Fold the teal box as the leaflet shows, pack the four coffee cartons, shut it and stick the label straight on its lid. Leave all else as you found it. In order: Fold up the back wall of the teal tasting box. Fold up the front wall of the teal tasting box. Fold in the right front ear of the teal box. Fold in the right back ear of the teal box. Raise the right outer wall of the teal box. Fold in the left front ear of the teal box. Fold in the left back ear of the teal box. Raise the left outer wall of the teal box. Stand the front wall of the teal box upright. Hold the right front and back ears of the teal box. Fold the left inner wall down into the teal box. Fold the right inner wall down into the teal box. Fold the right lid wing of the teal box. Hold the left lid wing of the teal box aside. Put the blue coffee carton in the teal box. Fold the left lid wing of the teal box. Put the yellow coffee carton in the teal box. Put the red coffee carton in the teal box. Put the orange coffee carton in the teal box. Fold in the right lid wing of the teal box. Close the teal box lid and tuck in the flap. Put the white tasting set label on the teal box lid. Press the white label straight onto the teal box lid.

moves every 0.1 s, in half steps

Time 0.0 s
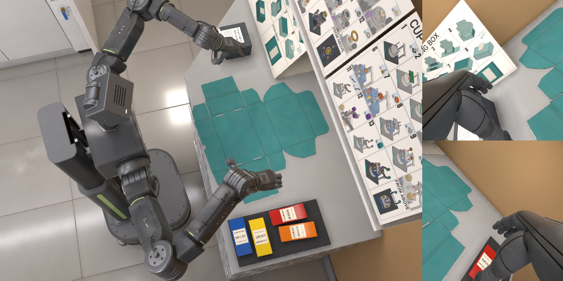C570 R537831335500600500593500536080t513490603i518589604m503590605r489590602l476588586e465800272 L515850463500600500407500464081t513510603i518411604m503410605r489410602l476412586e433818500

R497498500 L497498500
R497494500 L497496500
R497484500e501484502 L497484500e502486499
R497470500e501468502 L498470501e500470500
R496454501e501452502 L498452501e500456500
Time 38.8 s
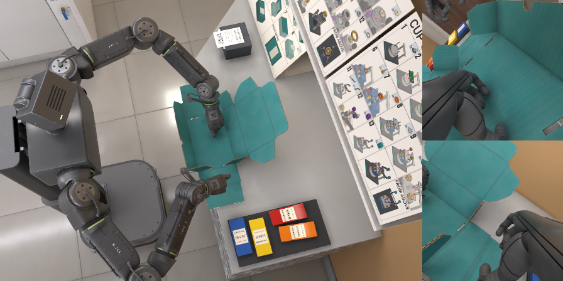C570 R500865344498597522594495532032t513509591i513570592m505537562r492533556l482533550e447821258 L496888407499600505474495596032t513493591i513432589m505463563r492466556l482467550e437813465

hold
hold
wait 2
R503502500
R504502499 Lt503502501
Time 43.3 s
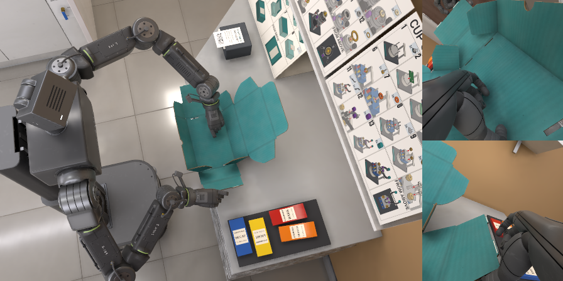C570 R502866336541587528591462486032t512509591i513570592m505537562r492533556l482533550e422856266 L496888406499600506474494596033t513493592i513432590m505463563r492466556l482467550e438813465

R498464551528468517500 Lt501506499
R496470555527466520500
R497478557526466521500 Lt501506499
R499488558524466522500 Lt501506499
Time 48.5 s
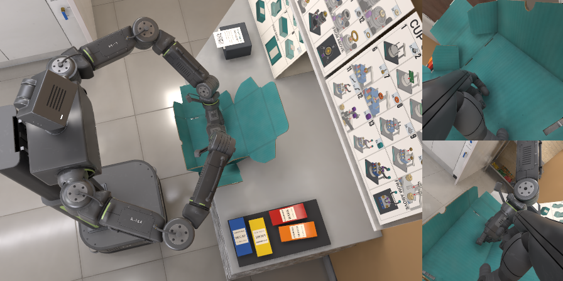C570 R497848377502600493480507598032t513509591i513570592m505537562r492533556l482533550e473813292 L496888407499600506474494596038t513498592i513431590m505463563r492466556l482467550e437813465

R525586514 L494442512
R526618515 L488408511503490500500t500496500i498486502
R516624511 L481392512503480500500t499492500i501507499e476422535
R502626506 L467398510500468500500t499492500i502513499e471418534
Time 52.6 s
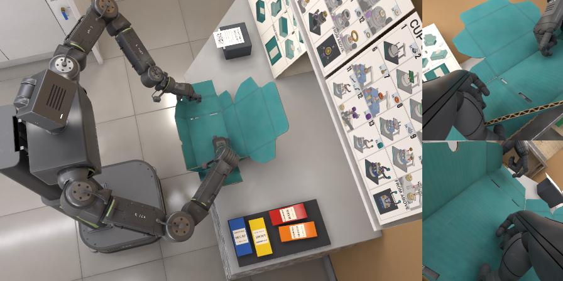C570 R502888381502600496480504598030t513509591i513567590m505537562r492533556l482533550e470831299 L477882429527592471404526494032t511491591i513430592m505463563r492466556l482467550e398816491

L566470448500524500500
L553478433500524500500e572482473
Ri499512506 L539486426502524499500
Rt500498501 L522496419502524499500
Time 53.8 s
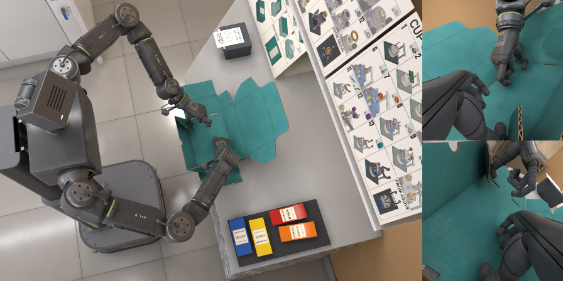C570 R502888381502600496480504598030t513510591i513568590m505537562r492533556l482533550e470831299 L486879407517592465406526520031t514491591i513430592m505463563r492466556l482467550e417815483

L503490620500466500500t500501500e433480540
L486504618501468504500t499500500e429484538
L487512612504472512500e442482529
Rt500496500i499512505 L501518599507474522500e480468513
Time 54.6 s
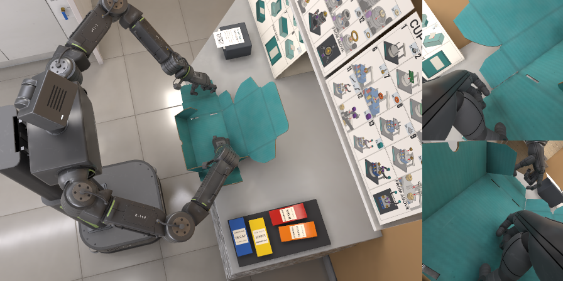C570 R502888381502600496480505598031t513509591i513568590m505537562r492533556l482533550e470831299 L489883443508596475401505488032t513491591i513430592m505463563r492466556l482467550e410804488

L595518527e573500458
Rt500497500 L575518477e563528461
L535514436
Ri499513505 L482504429
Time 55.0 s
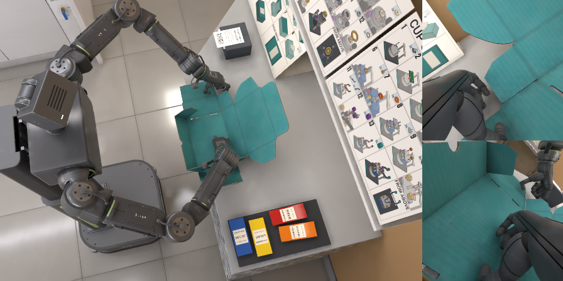C570 R502888381502600496480505598031t513509591i513568590m505537562r492533556l482533550e470831299 L501886442503597476401499485032t513491591i513430592m505463563r492466556l482467550e421806482

L447488442
L438474447
L445470433
Rt500498500 L469470418i501504500
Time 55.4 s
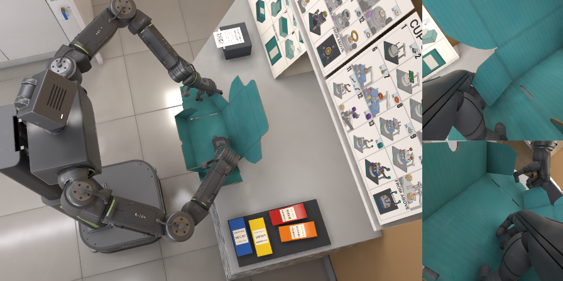C570 R502888381502600495480505598031t513508591i513568590m505537562r492533556l482533550e470832299 L493882433505597476401501484032t513491591i512429592m505464562r492466556l482467550e417808485

L487476410e535498476
L507490410e552500463
Rt500498499 L525504414
L542522426
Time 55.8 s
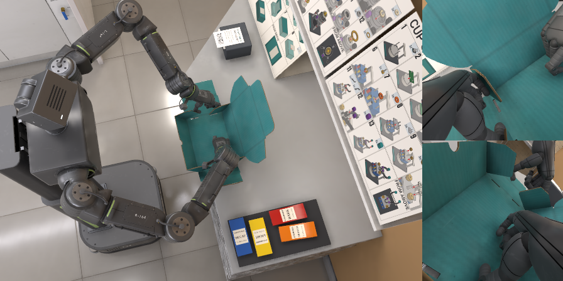C570 R502888381502600496480505598031t513509591i513569590m505537562r492533556l482533550e470831299 L492879420504597476401500485031t513491591i513431591m505463563r492466556l482467550e424808479

L550532440
L540526463
L520510483i500499500
R500500500500500500500t500499499 L500500500500500500500
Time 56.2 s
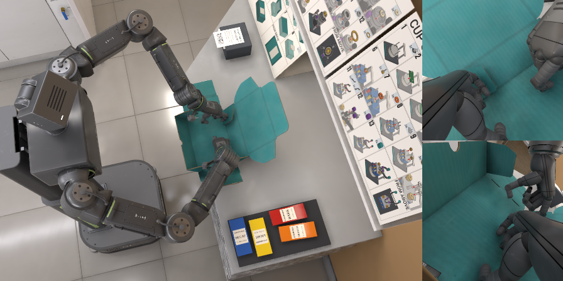C570 R502888380502600496480504598032t512509591i513569590m505537562r492533556l482533550e470831299 L499883410503597476401500485031t513491591i513432591m505463563r492466556l482467550e432812472

hold
Li500498500
Rt500501500i498508502
Ri498506502 Li499498500
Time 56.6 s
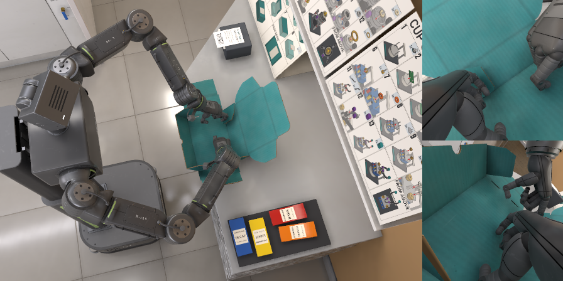C570 R503887380501600498480503598034t512508591i513573593m505537562r492533556l482533550e469831298 L499883410503597476401500485032t513491591i513430591m505463563r492466556l482467550e431811473

hold
Ri499504501
R498508501i499503501 Li500500501
R498516501 L497482512
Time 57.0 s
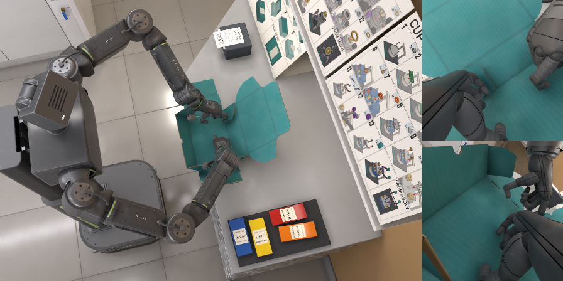C570 R503887381502600497480503598033t512509591i512573593m505537562r492533556l482533550e469831298 L499883410503597476401500485032t513491591i513430592m505463563r492466556l482467550e431811473

R498530501i499502501 L494452529500502500500
R497534500i499502501 L484420535
R499532498i499502502 L470400527e463438538
R498530497i499502503 L456414535500502500500e447444542
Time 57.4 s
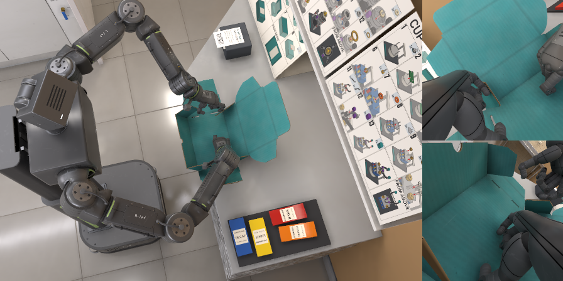C570 R503888381502600498480502598032t512509591i513572590m505537562r492533556l482533550e469832299 L496871415504597476401500486032t513491591i513430592m505463563r492466556l482467550e426804478

Rt501500500 L448446561i500500499e428464551
Ri499501504 L443478590e404480562
Ri499500504 L439494605
L439504603502502499500
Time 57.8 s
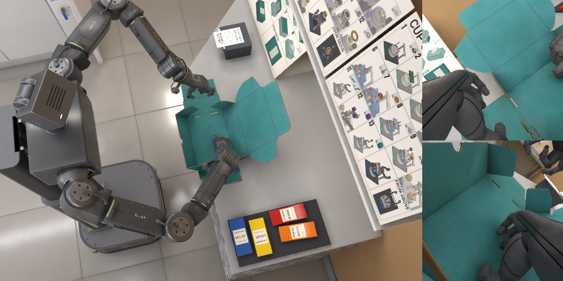C570 R503888381502600498480503598033t512509591i513571590m505537562r492533556l482533550e469831299 L485864431504597476401501487032t513491591i513430591m505463563r492466556l482467550e411799488

Ri499500504 L441512589507502492500
Ri499500505 L445522571514504485500
L450530550519506476500
Rt501501500i499499505 L451536534523508470500
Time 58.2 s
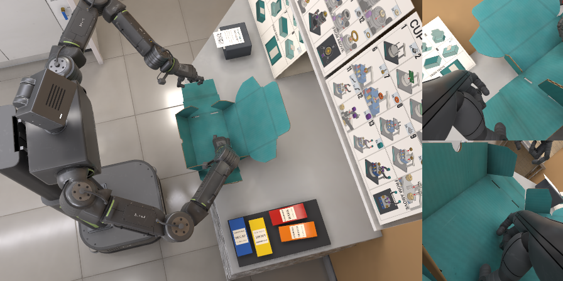C570 R503888381502600498480502598033t512508591i513571590m505537562r492533556l482533550e469831299 L475868443514598484401512490032t513491591i513430591m505463563r492466556l482467550e394803494

L453540528525508466500
L462532519520506473500
L478518511512504483500
Rt501502500
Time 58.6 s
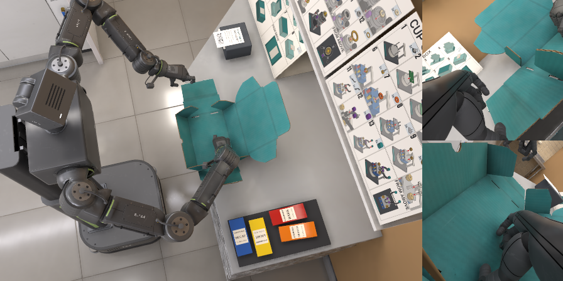C570 R503888381502600498480502598032t512508591i513570590m505537562r492533556l482533550e469831299 L469873446528596493404527495032t513491591i513430591m505463563r492466556l482467550e384807495

Ri499499505
L503502498
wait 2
Le492518499
Le486528498
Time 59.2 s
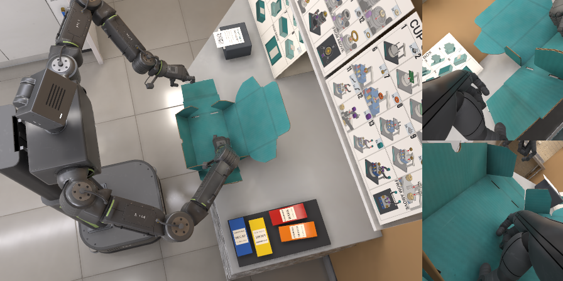C570 R503888382502600498480502598031t513509591i513570591m505537562r492533556l482533550e469832299 L469873446528596494404528496032t513491591i513430591m505463563r492466556l482467550e384808495

Le480536497
Ri500499506 Le480532497
Ri499499506 Le482532496
Le482530496
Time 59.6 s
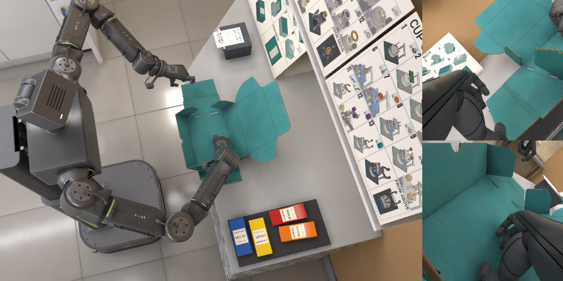C570 R503887382502600499480502598030t513510591i513569591m505537562r492533556l482533550e469832299 L469873447528596494404528496032t513491591i513430591m505463563r492466556l482467550e381814495

Le484530495
Rt500500499i499501505 Le482534493
Le481538492
Le480540490
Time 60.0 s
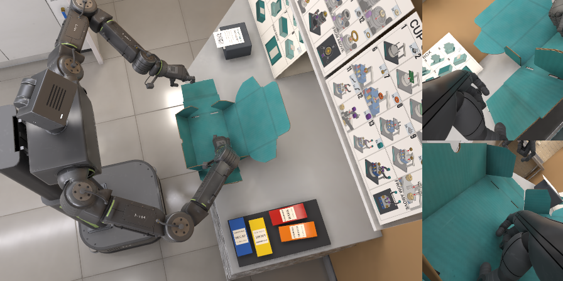C570 R503888382502600499480501598030t513510591i513569591m505537562r492533556l482533550e469832299 L469873446528596494404528496032t513491591i513430591m505463563r492466556l482467550e378820494

Le480544487
Rt500499500i499502506 Le481546484
Le477556480
Le475564474
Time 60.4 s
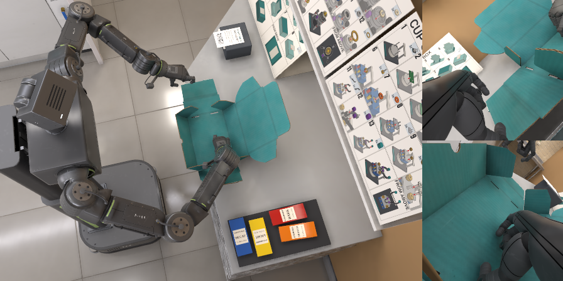C570 R503888382502600499480501598030t513510591i513569591m505537562r492533556l482533550e469832299 L469873446528596494404528496032t513491591i513430591m505463563r492466556l482467550e374827491

Rt500499500 Le472574466
Rt500498500i499503506 L501504502503490498500e474574462
L495510506507478492500
L492514509509466488500
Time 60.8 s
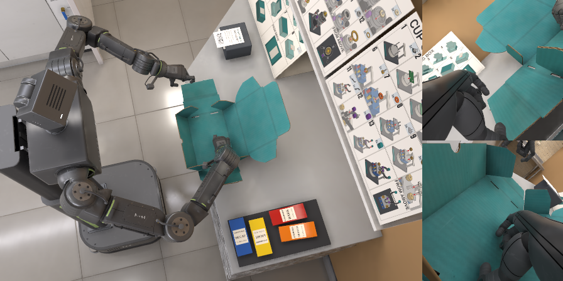C570 R502887382502600499480501598030t513510591i513569591m505537562r492533556l482533550e469832299 L469873447530595496405529492032t513491591i513430591m505463563r492466556l482467550e369839486

Ri499504506 L490516510510460487500
L490518510510458487500
Ri499505505 L490518510510458487500
L490518510509458486500
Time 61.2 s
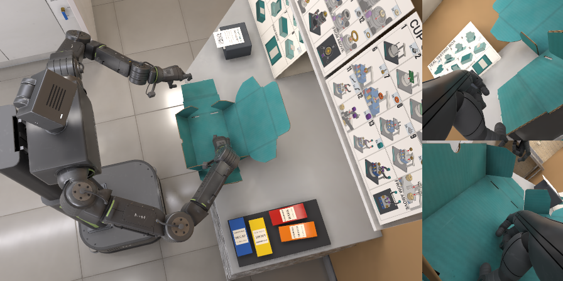C570 R502887382502600499480501598030t513510591i513569591m505537562r492533556l482533550e469832299 L467876450536593509412537471032t513491591i513430591m505463563r492466556l482467550e365850477

L490516510511458484500
Ri499505505 L492526509511458484500
L494540509512460483500
Rt500497499 L499554508512464483500e487560415
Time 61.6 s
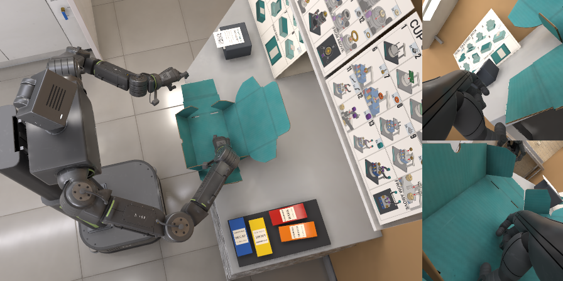C570 R503887382502600499480501598030t513510591i513569591m505537562r492533556l482533550e469832299 L465881453540588524425547453032t513491591i513430591m505463563r492466556l482467550e362861466

Ri499505505 L509560508514468485500e496552421
L529550508510478487500
Rt501498500 L553528511507488492500
L554490512499498496500
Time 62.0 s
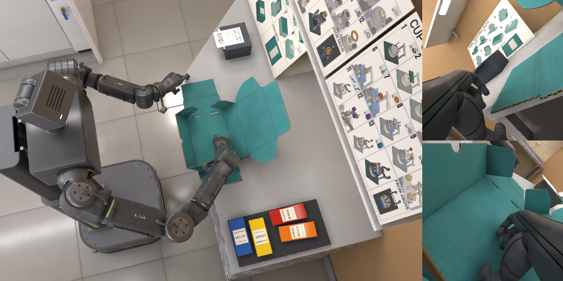C570 R503887382502600499480501598032t512509591i513570591m505537562r492533556l482533550e469832299 L468889455542583536437555446032t513491591i513430591m505463563r492466556l482467550e364869455

L537448510492506499500
L518424501482512496500
L510418493472518493500e505474546
L511426482465522494500
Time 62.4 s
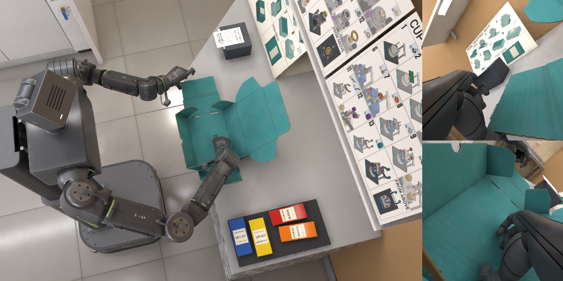C570 R503887382502600499480501598032t512509591i513570591m505537562r492533556l482533550e469832299 L473880456545585528435553445032t513491591i513430591m505463563r492466556l482467550e368867459

L512434473463526498500
L516440465464528499500
L518444461464530499500
L519450458466532501500
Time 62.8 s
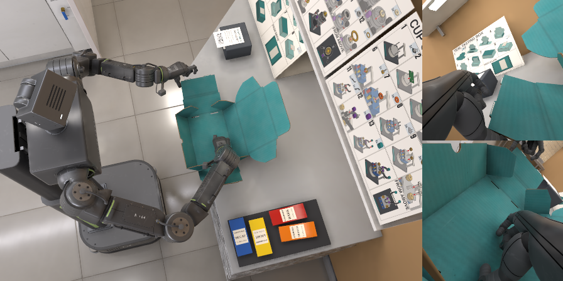C570 R503887382502600499480501598032t512509591i513570591m505537562r492533556l482533550e469832299 L475869451549587503428542445032t513491591i513430591m505463563r492466556l482467550e370862466

L519456456466532501500
L521464452468532504500
L523470448466534505500
L524478445469534508500
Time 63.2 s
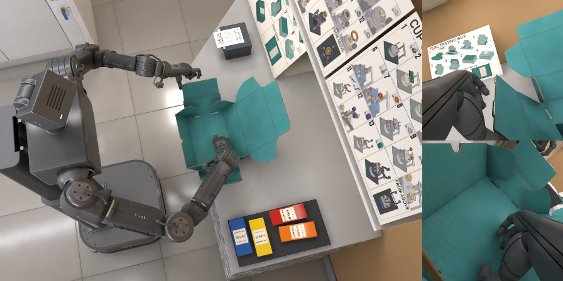C570 R503887382502600499480501598032t512509591i513570591m505537562r492533556l482533550e469832299 L478861441545585473416530454032t512491591i513430591m505463563r492466556l482467550e375858471

Rt501499499 L524486445469534508500
L526508448471534512500e534480519
L528536454472534513500e531476522
L527562460479530518500
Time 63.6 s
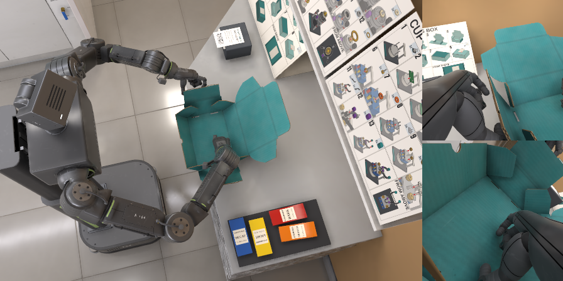C570 R503887382502600499480501598032t512509591i513570591m505537562r492533556l482533550e469832299 L482861431532581450407517468032t512491591i513430591m505463563r492466556l482467550e381855475

L525580464489522518500
Rt502499499 L521574462503514518500
L517556460519506516500t501501501
Rt502499500 L513532460532502513500
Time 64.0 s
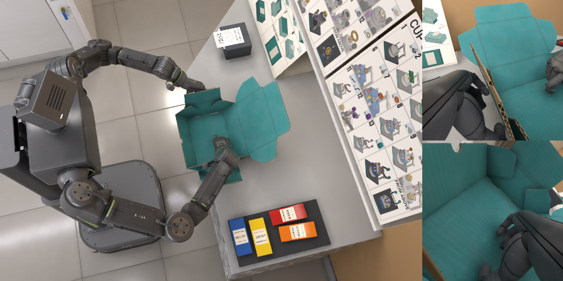C570 R503887382502600499480501598032t513509591i513570591m505537562r492533556l482533550e469832299 L485873425517583446403506478032t512491591i513430591m505463563r492466556l482467550e388856473

L512514463538498511500
L510504470543496510500t502500500
L509500478544496509500e558496481
L505494494e537486500
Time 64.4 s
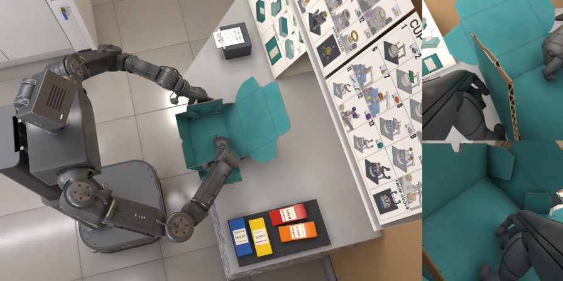C570 R503887382502600499480501598032t513509591i513570591m505537562r492533556l482533550e469832299 L486875420512594468402505479032t511491591i513430591m505463563r492466556l482467550e397857468

L501482512505498496500
L494458532489500488500t503500500e472468543
L488430547486502481500e460456557
L486414541496512481500
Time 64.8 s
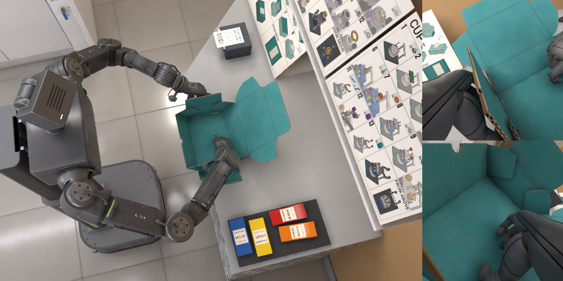C570 R503887382502600499480501598032t513509591i513570591m505537562r492533556l482533550e469832299 L485869424517593468403510478032t513491591i513430591m505463563r492466556l482467550e395852474

Rt502500499 L483416520509524486500
L481422502517534490500
Rt502500500 L480428493520538493500t499500500
L480434487520538493500
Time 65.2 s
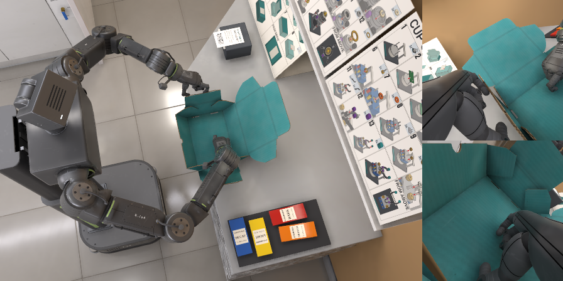C570 R503887381502600499480501598031t513510591i513570591m505537562r492533556l482533550e469832299 L482856427519594471402518493032t514491591i513430591m505463563r492466556l482467550e394844481

Rt501499500 L480444483518540491500
L479462476517540490500t499500500
L476480468514542489500
L477492462512542489500
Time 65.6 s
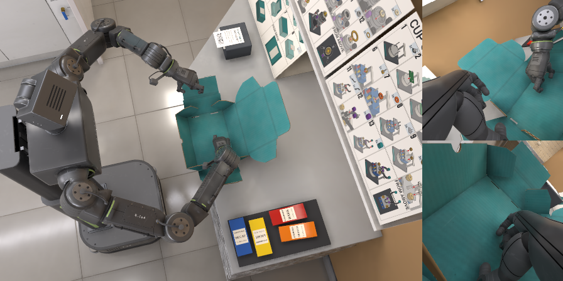C570 R503887381502600499480501598031t513510591i513570591m505537562r492533556l482533550e469832299 L478847423519596478405524522032t513491591i513430591m505463563r492466556l482467550e395838484

L476498461510542487500
L476500458510542487500
Ri499504506 L476502458510540487500
L477502460509540488500
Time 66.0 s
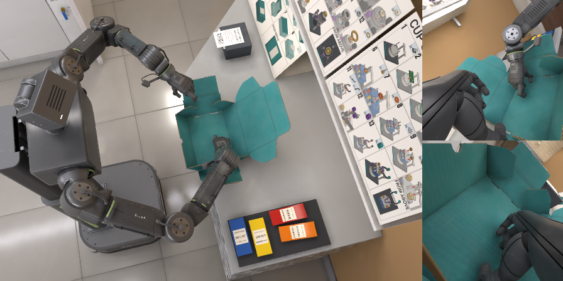C570 R503887381502600499480501598031t513510591i513570591m505537562r492533556l482533550e469832299 L473846416521596479416529547032t513491591i513430591m505463563r492466556l482467550e394837485

Rt500499500 L477500460509542488500
L482500469507534490500
Rt500499500 L490500480
Ri499504505
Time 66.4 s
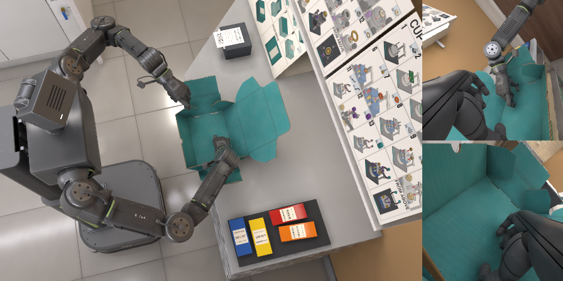C570 R503887382502600499480501598031t513509591i513570591m505537562r492533556l482533550e469832299 L469846411523595479429531564032t513491591i513430591m505463563r492466556l482467550e395837485

hold
Rt500499500
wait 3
L506502498
L508502497
hold
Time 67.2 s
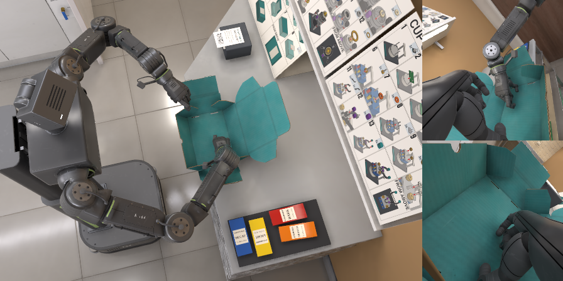C570 R503887382502600499480501598031t513509591i513570591m505537562r492533556l482533550e469832299 L469846410523595479430531564032t513491591i513430591m505463563r492466556l482467550e395837485

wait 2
Li500500501
Lt501502504i500497506m500500505r500500502
Lt502508510i501490511m499495521r500503512l501502506
Lt501514511i503485511m498474537r498487536l500497526
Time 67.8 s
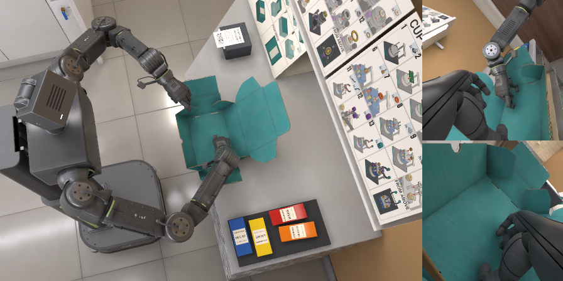C570 R503887382502600499480501598031t513509591i513570591m505537562r492533556l482533550e469832299 L470847410523595479430531564037t514494596i512425598m505464571r492468559l482468552e396837485

Ri499505505 Lt500516508i504489507m499454535r497457544l497474539
Rt499499500 Lt501511503i503493502m499457520r498444531l493449529
Lt499505500i503497500m499471505r500462511l493452510
Lm500487500r501483499l498473497
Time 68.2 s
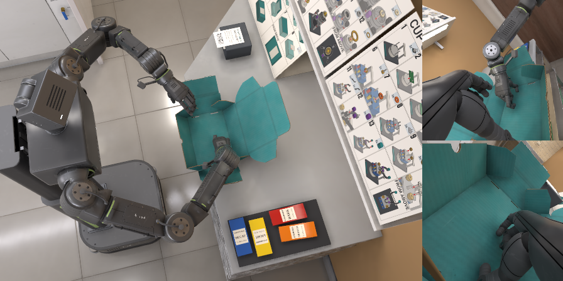C570 R503887382502600499480501598031t513509591i513570591m505537562r492533556l482533550e469832299 L470847410523595479430531564081t514510604i517411604m503416606r489418604l476424591e396837485

Lt498501500r500492498l501490496
Ll501495498e499488506
Ll500496498e500458520
Le503428530
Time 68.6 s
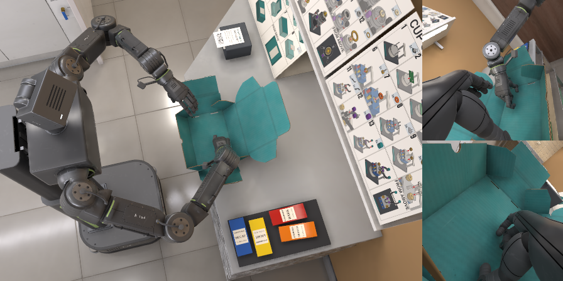C570 R503887382502600499481501598031t513509591i513570591m505537562r492533556l482533550e469832299 L470847410523595479430531564081t512510603i518411604m504411606r489411602l476414587e396835486

Ll500498499e505414534
Le504414529
Le504418525
Le504422519
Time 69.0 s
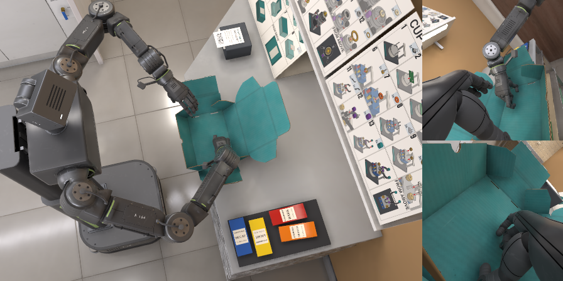C570 R503887382502600499481501598031t513509591i513570591m505537562r492533556l482533550e469832299 L470847410523595479430531564081t512510603i518411604m504411606r489410602l476412586e397820491

Le507428512
Le507430510
Le508432507
Le510434503
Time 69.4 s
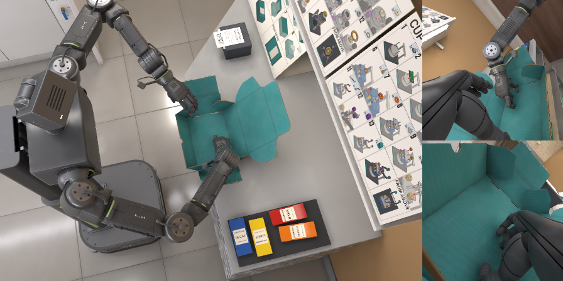C570 R503887382502600499481501598031t513509591i513570591m505537562r492533556l482533550e469832299 L470847410523595479430531564081t512510603i518411604m504411606r489410602l476412586e398808493

Re498506507 Le512434499
Le510432497
Le512430493
Le513430490
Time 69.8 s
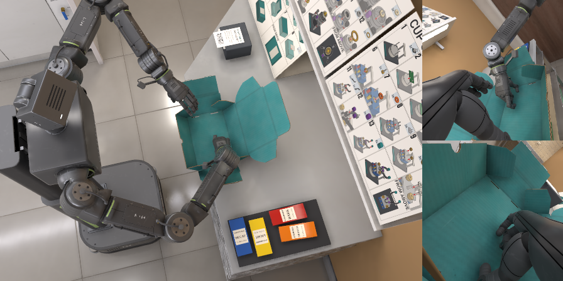C570 R503887382502600499481501598031t513509591i513570591m505537562r492533556l482533550e469832299 L470846410523595479430532564081t512510603i518411604m504411606r489410602l476412586e400796492

Le515430486
Le515432484
Le517434480
Lt500498501i500501500r500501500e516440478
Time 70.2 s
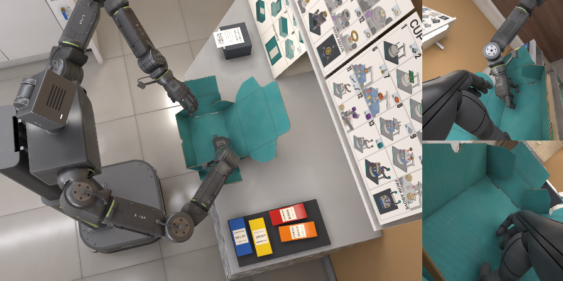C570 R503887382502600499481501598031t513509591i513570591m505537562r492533556l482533550e469832299 L470847410523595479430532564081t512510603i518411604m504411606r489410602l476412586e402785490

L501510492501492502500t500490501i500506501m500506500r500507500l500504502
Rt499498500 L498522481502478503500t500484501i500511501m500511500r500512500l500509504e522522499
L498530474501466504500t501489501i500509500m500511500r500512500l500508504
L497532470502460503500i500506499m500511500r500512500
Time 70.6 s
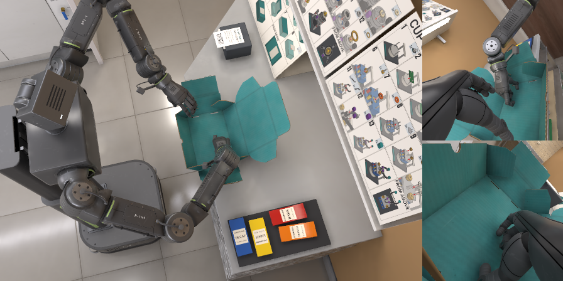C570 R503887382502600499481501598031t513509591i513570591m505537562r492533556l482533550e469832299 L469849408524596482423530556063t512498606i518423606m504420606r489422602l476419589e406785488

Ri500505505 L497532470502458503500t500499499i500507499m500512500r500507500l501507502
L497534470502456503500t500498498i500508500m500505500r500505500l501510502
L499534468501458504500t500493499i500504500m500505500r500504500
L498534467500458503500t500501500i500500499m500501500
